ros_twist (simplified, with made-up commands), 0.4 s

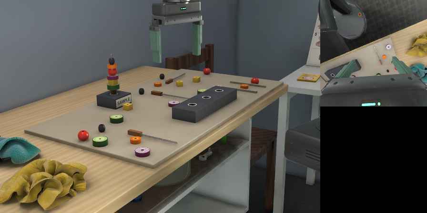R 294 381 246, 0 0 -100, 0 100 0, 110. Base. Camera -521 1062 461, 75 -58 -31, -62 -79 -3

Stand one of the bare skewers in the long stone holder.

twist: {linear: {x: -0.001, y: 0.004, z: -0.001}, angular: {x: 0.00, y: 0.00, z: 0.00}}
gripper: {position: 0.110}
cmd_vel: {linear: {x: 0.008, y: -0.046}, angular: {z: 0.000}}
